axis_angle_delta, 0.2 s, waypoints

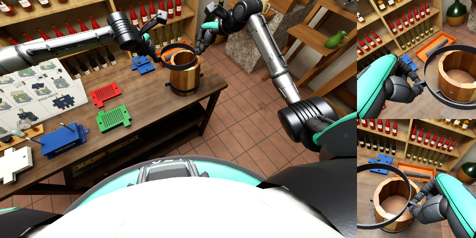R 573 -166 1069, -6 33 -94, 99 15 -1, 0, tips 15 38 124, 17 53 125, 6 45 63, -10 43 56, -22 41 51. L 546 12 1072, 5 -33 -94, -99 -15 0, 0, tips 15 -41 124, 17 -57 125, 6 -45 63, -10 -42 56, -22 -42 51. Base. Head -8 62. Camera 67 -9 1458, 46 -7 -89, -14 -99 0

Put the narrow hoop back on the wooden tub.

right position: 3.0 -2.9 -1.7; rotation: -0.02 -0.17 0.99 2.5; thumb: 0.4 1.8 -0.7; index: 0.3 -1.6 -0.7; middle: 0.0 0.0 0.0; ring: 0.0 0.0 0.0; little: 0.1 0.0 0.1
left position: 2.2 -3.3 -1.7; rotation: -0.02 -0.17 0.98 2.8; thumb: 0.2 -1.6 -0.7; index: 0.2 1.6 -0.6; middle: 0.0 0.0 0.1; ring: 0.0 0.0 0.0; little: 0.1 0.0 0.0
base: 0.0 0.0 0.0
